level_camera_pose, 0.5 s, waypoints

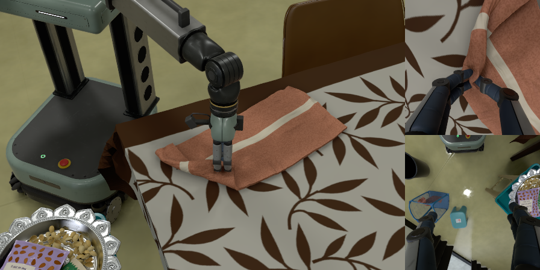R -735 680 779, 0 100 0, 92 0 -39, 126, tips 0 -75 146, 12 74 147, -12 74 147. L 15 876 739, -2 98 -18, 11 18 98, 0, tips 0 11 146, 12 -6 148, -12 -5 147. Camera 1673, -3 72 69, 100 4 0
R316670445500600500592500461126t500500500i500500500m500500500 L504719435498598482511518598000t500500500i500500500m500500500

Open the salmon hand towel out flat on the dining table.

L497715425513599491555500583000t500476487i500521489m500519491
